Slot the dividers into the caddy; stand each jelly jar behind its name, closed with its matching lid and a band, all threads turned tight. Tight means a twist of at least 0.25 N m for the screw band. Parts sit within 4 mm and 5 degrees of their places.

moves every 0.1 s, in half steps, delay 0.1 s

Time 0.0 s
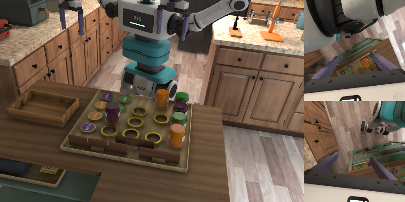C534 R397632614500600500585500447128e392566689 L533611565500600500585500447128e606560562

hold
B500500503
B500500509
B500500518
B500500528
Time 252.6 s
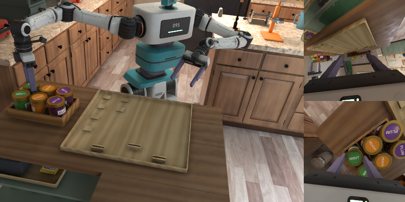C534 R375662506500600500557500418071e401594577 L548650521451547427583500444095e643624613

R500500500500500500509
hold
hold
hold
hold
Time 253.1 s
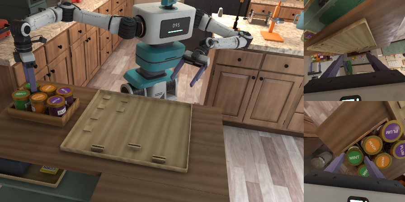C534 R375662506500600500557500418080e401594577 L548650521451547427583500444095e643624613

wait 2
R500480500
R500454500498500500500
R500426502496500501500
R500410502496500501500
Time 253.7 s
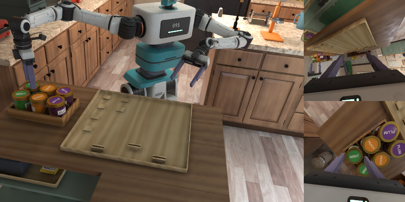C534 R376655506500600499557499418080e402591578 L548650521451547427583500444095e643624613

R500426500496500503500
R500454498496500503500
R500478500
hold
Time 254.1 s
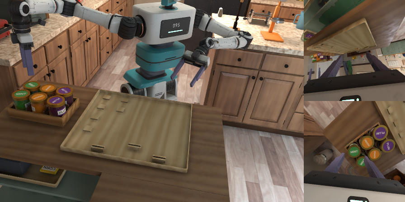C534 R376641506498600496557498418080e403587578 L548650521451547427583500444095e643624613

hold
hold
hold
hold
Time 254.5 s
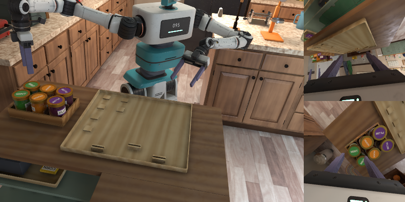C534 R376640506498600496557498418080e403587578 L548650521451547427583500444095e643624613

hold
hold
hold
hold
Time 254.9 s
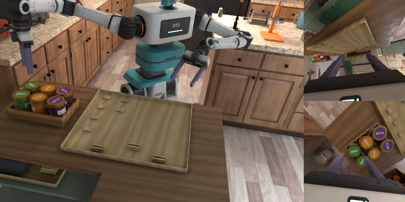C534 R376640506498600496557498418080e403587578 L548650521451547427583500444095e643624613

done
